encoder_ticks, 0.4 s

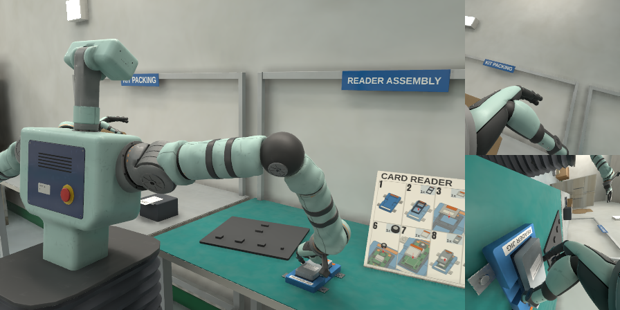R joints 40 105 -87 94 8 44 -13, 379 -509 38, 60 -8 -80, 15 99 1, 42, tips 13 2 105, 13 76 106, 5 36 62. L joints -9 67 30 137 51 -29 104, 442 309 375, 62 -76 -23, -76 -49 -44, 81, tips 13 10 103, 18 -89 104, 3 -89 105. Torso joints 238. Base. Camera -609 -870 566, 83 53 -20, 54 -84 -1
2507,3241,1062,3120,2138,2553,1905,42,13,2,105,13,76,106,5,36,62,1948,2807,2392,3608,2629,1719,3233,81,13,10,103,18,-89,104,3,-89,105,238,0,0,2048

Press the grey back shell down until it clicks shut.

2549,3271,1077,3129,2002,2565,2081,42,13,2,105,13,76,106,5,36,62,1949,2807,2391,3608,2629,1718,3233,81,13,10,103,18,-89,104,3,-89,105,238,0,0,2048
